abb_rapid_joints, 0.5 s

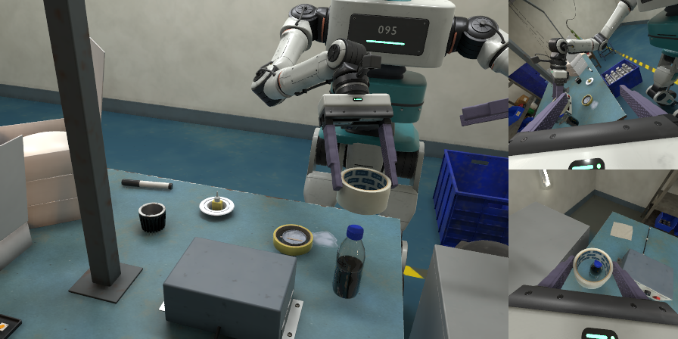R joints 65 7 -46 76 -148 76 24, 700 -4 215, 67 27 -69, 38 -93 0, 90. L joints 51 49 -26 84 -56 89 -86, 489 179 290, -2 -93 -37, -90 18 -39, 128. Torso joints 313. Camera 1414 -22 586, -86 -22 -46, -27 96 4
T_ROB_R: MoveAbsJ [65.4,7.2,-45.5,75.9,-147.6,76.3,23.7], vmax, fine, tool0;
T_ROB_R: g_MoveTo 89.7;
T_ROB_L: MoveAbsJ [51.4,48.8,-26.4,84.4,-55.6,88.9,-85.5], vmax, fine, tool0;
T_ROB_L: g_MoveTo 128.0;
Set_torso [312.8];

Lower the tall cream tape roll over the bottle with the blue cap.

T_ROB_R: MoveAbsJ [71.3,4.4,-51.5,60.3,-145.8,66.6,25.1], vmax, fine, tool0;
T_ROB_R: g_MoveTo 81.7;
T_ROB_L: MoveAbsJ [51.5,48.8,-26.4,84.3,-55.6,89.0,-85.6], vmax, fine, tool0;
